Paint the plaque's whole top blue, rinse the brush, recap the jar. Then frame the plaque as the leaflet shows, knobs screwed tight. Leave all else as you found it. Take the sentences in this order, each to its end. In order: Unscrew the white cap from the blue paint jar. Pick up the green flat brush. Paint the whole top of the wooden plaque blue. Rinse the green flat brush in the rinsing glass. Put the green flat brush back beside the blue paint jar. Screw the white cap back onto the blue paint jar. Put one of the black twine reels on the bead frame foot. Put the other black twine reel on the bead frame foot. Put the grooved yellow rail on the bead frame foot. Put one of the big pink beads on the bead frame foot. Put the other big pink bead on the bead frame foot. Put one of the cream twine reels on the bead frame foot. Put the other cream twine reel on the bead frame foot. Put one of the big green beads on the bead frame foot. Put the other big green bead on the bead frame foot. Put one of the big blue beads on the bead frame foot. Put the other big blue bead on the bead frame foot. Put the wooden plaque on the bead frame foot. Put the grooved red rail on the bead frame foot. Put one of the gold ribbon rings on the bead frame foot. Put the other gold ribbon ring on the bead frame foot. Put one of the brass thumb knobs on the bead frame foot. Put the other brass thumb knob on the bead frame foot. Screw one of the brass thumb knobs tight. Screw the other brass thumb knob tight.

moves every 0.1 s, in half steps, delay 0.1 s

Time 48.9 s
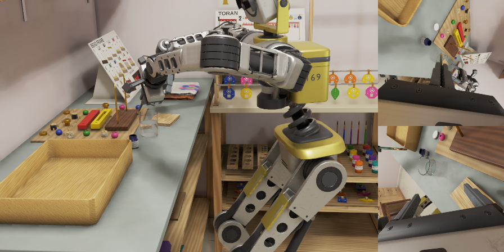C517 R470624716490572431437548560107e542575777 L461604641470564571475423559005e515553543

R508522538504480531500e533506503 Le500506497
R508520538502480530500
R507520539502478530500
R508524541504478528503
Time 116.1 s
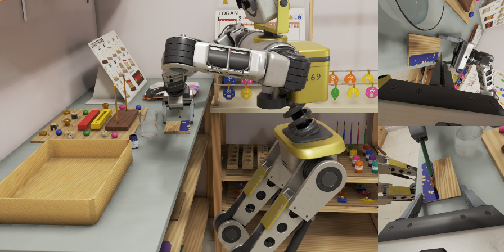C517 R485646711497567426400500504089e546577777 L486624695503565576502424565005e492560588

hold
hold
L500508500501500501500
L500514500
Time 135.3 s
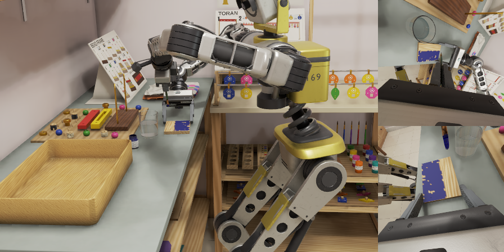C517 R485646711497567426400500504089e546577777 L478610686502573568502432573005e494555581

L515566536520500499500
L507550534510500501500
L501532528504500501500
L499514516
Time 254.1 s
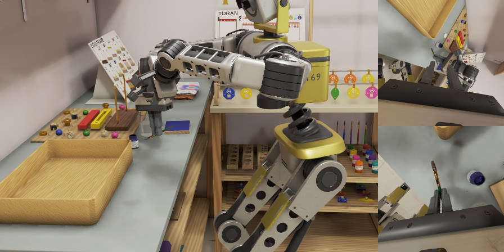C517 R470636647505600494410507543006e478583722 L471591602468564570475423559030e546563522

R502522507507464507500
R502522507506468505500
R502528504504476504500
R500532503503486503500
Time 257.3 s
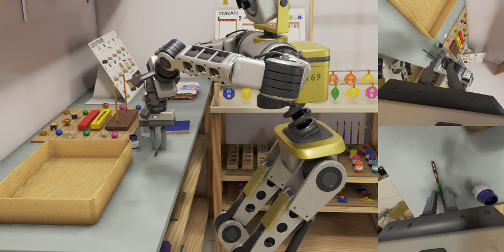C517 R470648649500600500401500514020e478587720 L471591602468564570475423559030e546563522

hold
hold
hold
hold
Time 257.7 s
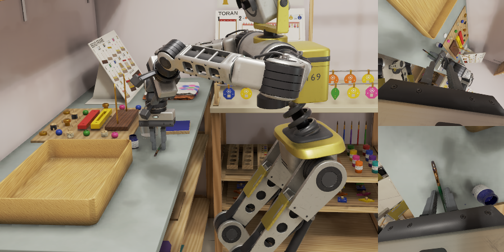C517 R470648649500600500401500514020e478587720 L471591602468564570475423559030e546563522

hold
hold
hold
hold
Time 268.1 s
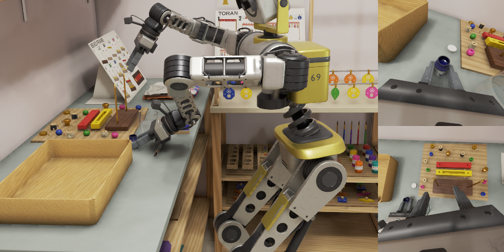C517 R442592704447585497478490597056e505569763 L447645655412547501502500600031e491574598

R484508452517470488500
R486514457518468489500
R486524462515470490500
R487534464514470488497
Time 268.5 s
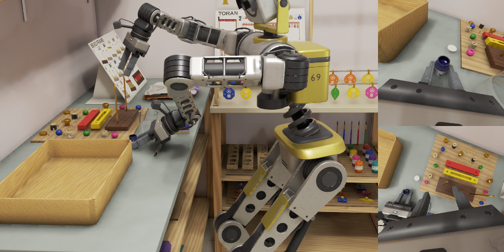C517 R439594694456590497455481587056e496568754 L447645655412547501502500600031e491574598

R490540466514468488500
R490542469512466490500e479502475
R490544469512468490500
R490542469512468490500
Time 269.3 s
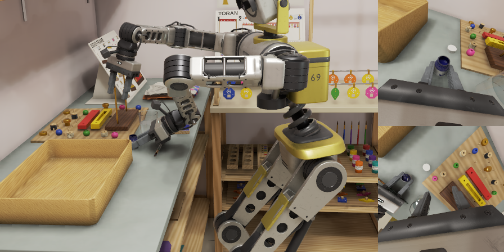C517 R434613680475597498416479550050e485572740 L447645655412547501502500600031e491574598

R490542469507466490500
R490542469505466489500
R490544469505466489500
R490544469505466489500
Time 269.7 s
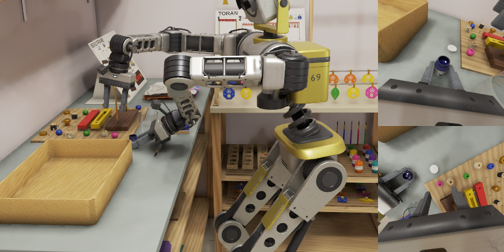C517 R432624672486599498403486521050e481575732 L447645655412547501502500600031e491574598

R490542469505466489500
R490540469504466490500
R492540471504468490500
R492538473504470490500
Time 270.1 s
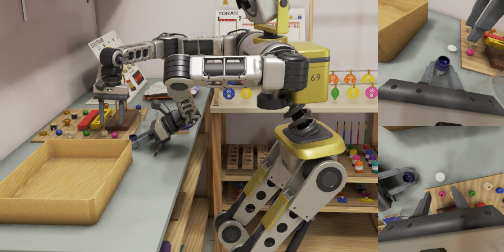C517 R430632666494600498400494498050e477579722 L447645655412547501502500600031e491574598

R492530479503476491500
R495520487503484494500
R498510493501492499500
R500502497500498500500
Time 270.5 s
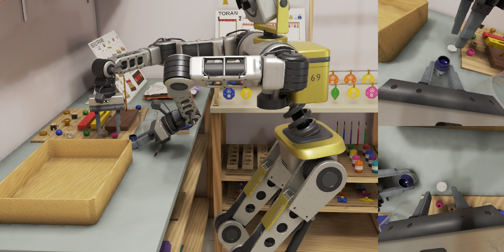C517 R429638662500600500402500482050e476581716 L447645655412547501502500600031e491574598

hold
hold
hold
hold
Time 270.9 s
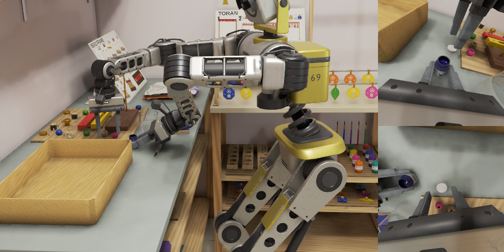C517 R429638662500600500402500482050e476581716 L447645655412547502502500600031e491574598

hold
hold
hold
hold
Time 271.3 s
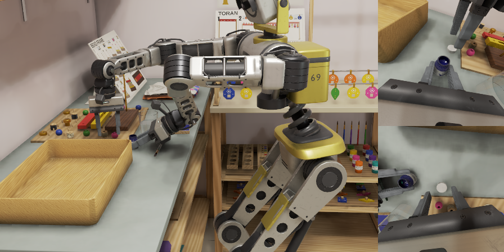C517 R428638662500600500402500482050e476581716 L447645655412547502502500600031e491574598

hold
hold
hold
hold
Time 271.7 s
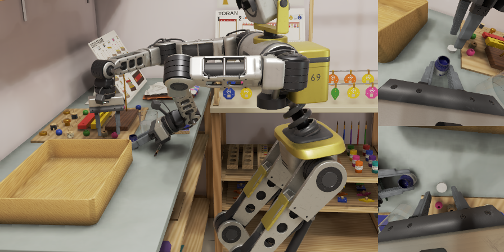C517 R428638662500600500402500482050e476581716 L447645655412547502502500600031e491574598

hold
hold
hold
hold
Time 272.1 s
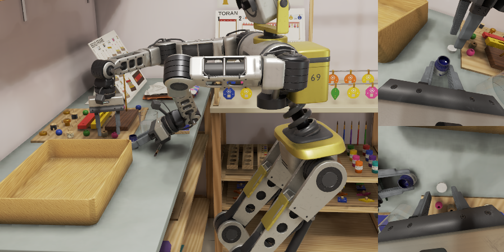C517 R428638662500600500402500482050e476581716 L447645655412547502502500600031e491574598

hold
hold
hold
hold
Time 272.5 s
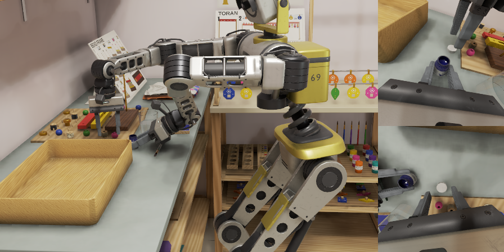C517 R428638662500600500402500482050e476581716 L447645655412547502502500600031e491574598

hold
hold
hold
hold
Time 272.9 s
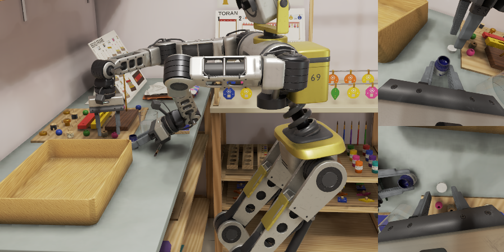C517 R428638662500600500402500482050e476581716 L447645655412547502502500600031e491574598

hold
hold
hold
R499518501
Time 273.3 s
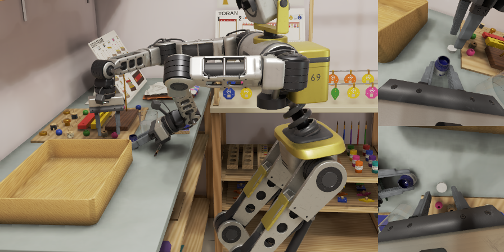C517 R428638662500600500402500482050e476581716 L447645655412547502502500600031e491574598

R496534502
R496540502
R497536503
R499522501
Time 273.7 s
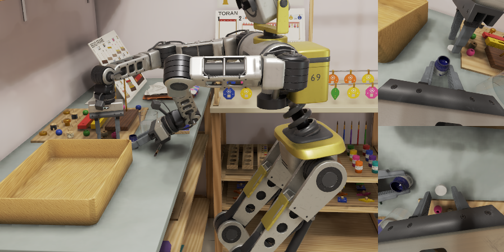C517 R428645662500600500402500482050e476585715 L447645655412547502502500600031e491574598

hold
R500500500
R500500500500500500460
R500500500500500500460
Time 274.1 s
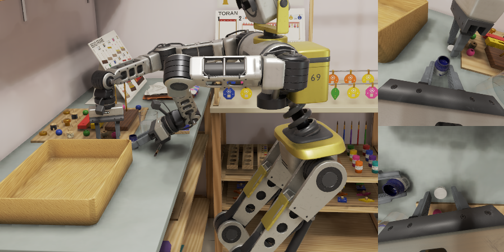C517 R428647662500600500402500482035e476585715 L447645655412547502502500600031e491574598

R500500500500500500465
hold
hold
hold
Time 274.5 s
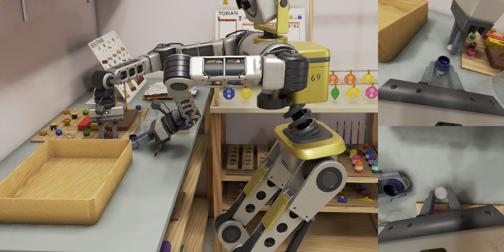C517 R428647662500600500402500482029e476585715 L447645655412547502502500600031e491574598

hold
hold
hold
hold
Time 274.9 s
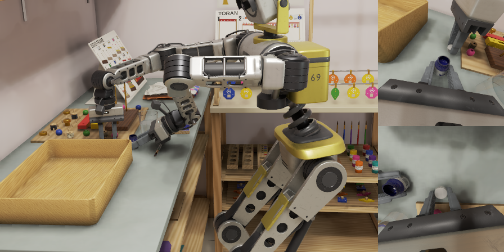C517 R428647662500600500402500482029e476585715 L447645655412547502502500600031e491574598

hold
R500482500
R506464500
R530452498
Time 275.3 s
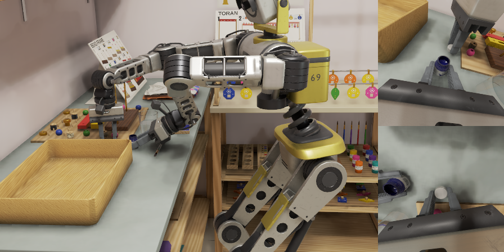C517 R428644662500600500402500482029e476583716 L447645655412547502502500600031e491574598

R555448494
R570450492
R575458490
R562470492
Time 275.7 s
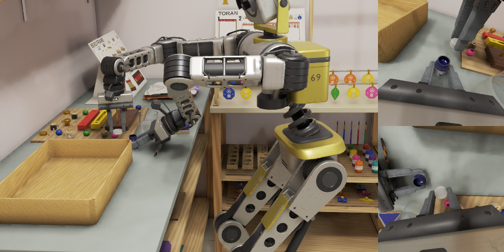C517 R440633661499600500402499482029e478579723 L447645655412547502502500600031e491574598

R544482497
R523492499
hold
hold
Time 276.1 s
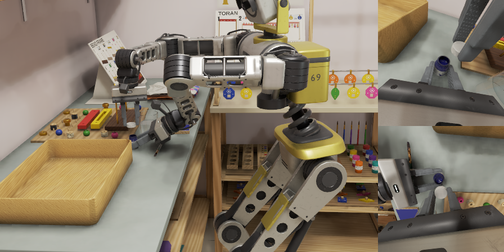C517 R448630660500600500402500482029e478578725 L447645655412547502502500600031e491574598

hold
hold
hold
hold
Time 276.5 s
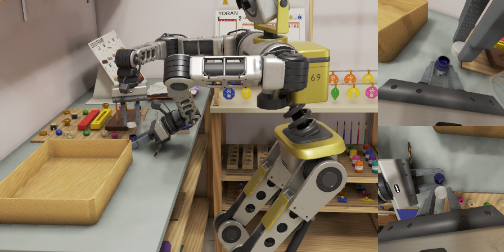C517 R448630660500600500402500482029e478578725 L447645655412547502502500600031e491574598

hold
hold
hold
hold
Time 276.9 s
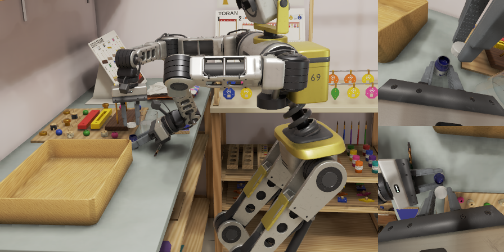C517 R448630660500600500402500482029e478578725 L447645655412547502502500600031e491574598

hold
hold
hold
hold
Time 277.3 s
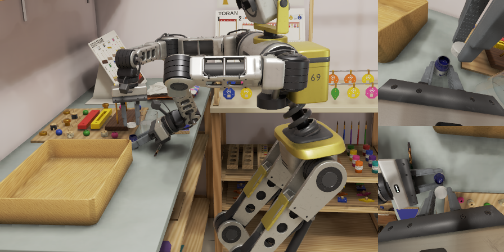C517 R448630660500600500402500482029e478578725 L447645655412547502502500600031e491574598

hold
hold
hold
R502510486
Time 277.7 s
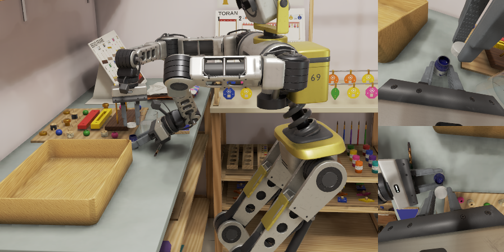C517 R448630660500600500402500482029e478578725 L447645655412547502502500600031e491574598

R505522474
R505528477
R502528486
R503524491
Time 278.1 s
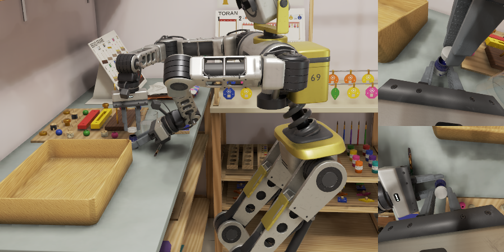C517 R449634656500600500402500482029e477581721 L447645655412547501502500600031e491574598

R501520496
R500514500
hold
hold
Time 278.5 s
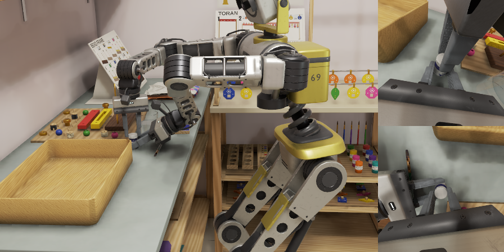C517 R449637655500600500402500482029e477582721 L447645655412547502502500600031e491574598

hold
hold
hold
R499504501500542500500
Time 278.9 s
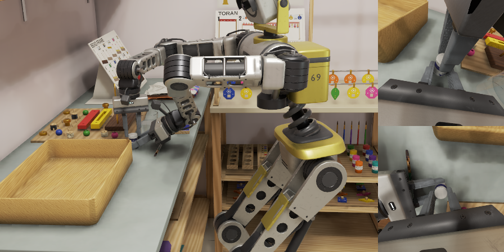C517 R449638655500600500402500482029e477582721 L447645655412547502502500600031e491574598

R499504501500582500500
R499504501500596500500
R499504501500598500500
R499504501500600500500
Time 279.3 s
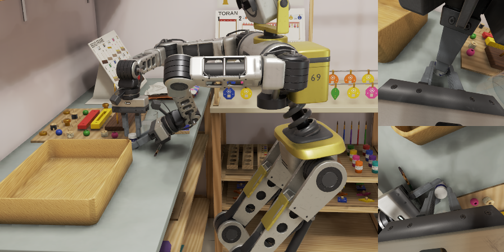C517 R449638655500600500408500539029e477583721 L447645655412547502502500600031e491574598

R500504500500600500500e500498500
R500504500500598500500
R500504500500598500500
R500504500500598500500
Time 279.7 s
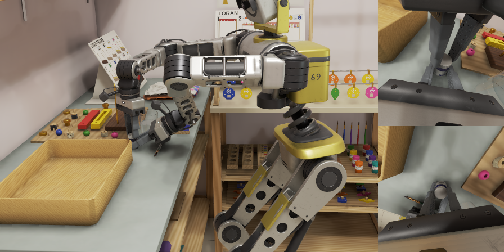C517 R449638655500600500459500591029e478583721 L447645655412547502502500600031e491574598

R500504500500598500500
R500504500500598500500
R500504500500598500500
R500504500500598500500
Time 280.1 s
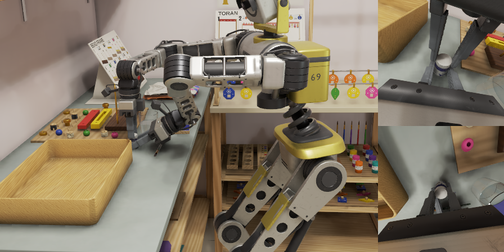C517 R449638655500600500532500595029e478584721 L447645655412547502502500600031e491574598

R500504500500598500500
R500504500500598500500
R500504500500600500500
R500504500500600500500
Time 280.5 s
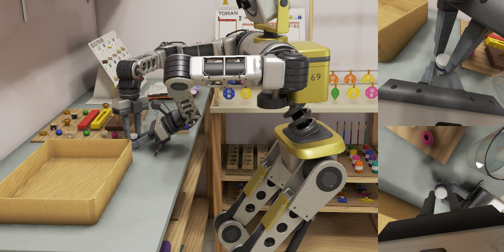C517 R449638655500600500588500548029e478585721 L447645655412547502502500600031e491574598

R500504500500592500500
R500504500500556500500
R500504500500520500517
hold
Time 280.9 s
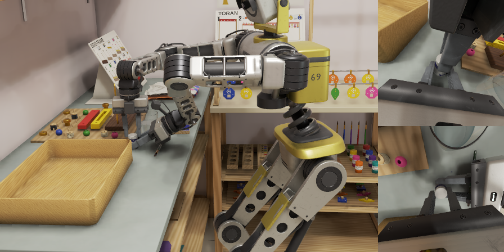C517 R449638655500600500600500496032e478586721 L447645655412547502502500600031e491574598

hold
hold
R500498500500496500500
R500488500500484500500
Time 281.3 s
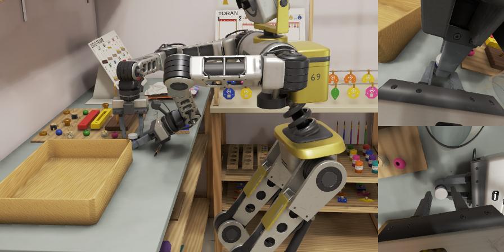C517 R449638655500600500600500496046e478587721 L447645655412547502502500600031e491574598

R500478500500466500500
R500484500500438500500
R500496500500414500500
R499500501500402500500
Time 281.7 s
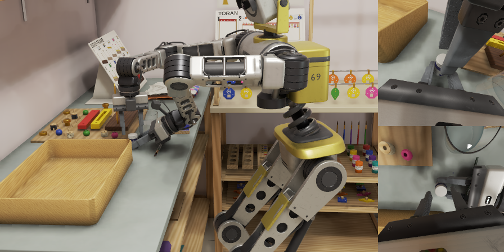C517 R449635655500600500595500532046e478585721 L447645655412547502502500600031e491574598

R499500501500400500500
R500500500500400500500
R500500500500400500500
R500500500500400500500
